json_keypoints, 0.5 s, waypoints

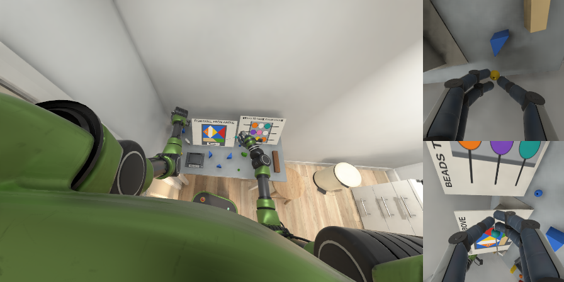R 557 -19 149, 59 49 -64, -53 -36 -77, 0, tips 0 -7 146, 12 9 146, -12 9 147. L 592 393 54, 30 -16 -94, 13 98 -12, 7, tips 0 14 145, 12 -13 147, -12 -6 145. Base. Camera 93 21 957, 41 14 -90, 32 -95 0
{"right": {"points": [486.8, -78.4, 226.1, 562.7, -15.4, 157.0, 552.1, -22.6, 141.6], "thumb": [0.0, -7.1, 145.8], "index": [11.5, 8.9, 146.1], "middle": [-11.5, 8.9, 146.6]}, "left": {"points": [556.1, 412.2, 167.3, 593.5, 406.4, 52.6, 590.0, 379.9, 55.9], "thumb": [0.0, 14.5, 145.2], "index": [11.5, -13.4, 147.1], "middle": [-11.5, -5.6, 145.5]}, "base": [0.0, 0.0, 0.000]}

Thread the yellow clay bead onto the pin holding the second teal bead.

{"right": {"points": [486.4, -78.5, 226.2, 562.3, -15.5, 157.2, 551.7, -22.7, 141.8], "thumb": [0.0, -2.6, 144.1], "index": [11.5, 5.6, 144.7], "middle": [-11.5, 5.3, 145.3]}, "left": {"points": [445.7, 415.1, 202.0, 502.9, 362.5, 110.0, 502.8, 346.1, 121.5], "thumb": [0.0, 11.7, 144.3], "index": [11.5, -9.0, 146.0], "middle": [-11.5, -5.8, 145.5]}}
